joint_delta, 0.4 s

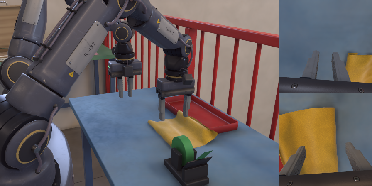R joints -35 53 -12 76 -9 62 -58, 514 24 93, 0 0 -100, -100 0 0, 72. L joints 8 20 16 112 -32 55 -63, 410 210 113, 1 0 -100, 100 0 1, 23. Torso joints 530. Base. Camera 117 -747 474, 32 89 -34, 94 -34 0

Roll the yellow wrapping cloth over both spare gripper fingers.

R501501500500500500500500 L505480500526505494497500 B500500500
